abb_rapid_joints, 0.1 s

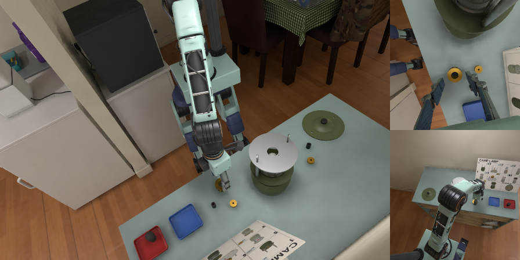R joints 11 33 -4 107 2 41 -116, 492 -120 929, 0 -1 -100, 99 17 0, 64. Torso joints 393. Base. Camera 878 -192 1706, -63 7 -77, 34 92 -20
MoveAbsJ [11.3,32.7,-3.7,106.7,2.2,40.6,-115.9], vmax, fine, tool0;
g_MoveTo 64.0;
Set_torso [393.4];
Set_base [0.0,0.0,0.0];

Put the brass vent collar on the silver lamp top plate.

MoveAbsJ [11.3,33.4,-3.6,107.3,2.1,39.0,-115.8], vmax, fine, tool0;
Set_base [-0.1,0.2,0.0];
